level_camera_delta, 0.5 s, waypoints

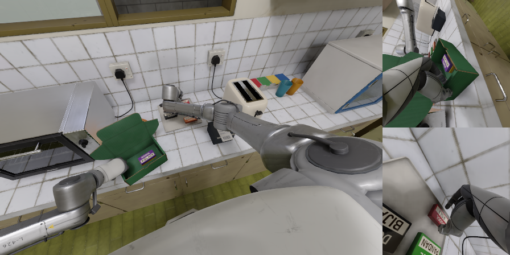R -66 652 719, 46 87 20, -33 -4 94, 29, tips 13 19 134, 16 82 135, 6 47 80, -11 44 72. L -322 630 236, -32 87 38, -76 0 -65, 0, tips 17 -38 134, 18 -58 135, 7 -49 67, -12 -47 60. Base. Head -23 53. Camera 693, 0 80 60, 100 0 0

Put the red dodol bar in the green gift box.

R507512492500500500501t500500500i500500499m500500500r500500500 L500500500500500500500t496476490i504520491m500500500r500500500 B500500500 E500500
